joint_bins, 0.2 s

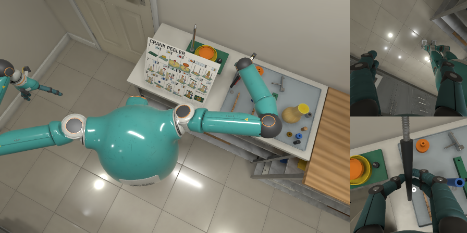R joints 84 134 -85 124 80 -57 151, 320 -601 189, 40 -36 -85, -68 -73 -1, 8, tips 0 -13 145, 12 11 146, -12 12 147. L joints 106 127 -71 127 -60 104 -63, 232 430 278, 0 0 -100, 0 -100 0, 126, tips 0 75 145, 12 -74 147, -12 -74 147. Torso joints 476. Base. Camera -209 -162 1131, 30 -3 -95, -10 -99 0

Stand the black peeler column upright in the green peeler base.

128 127 122 132 112 152 122 0 128 128 128 128 128 128 128 128 128 128 128 128 128 128 128 128 255 128 128 128 128 128 128 128 128 128 128 128 128 128
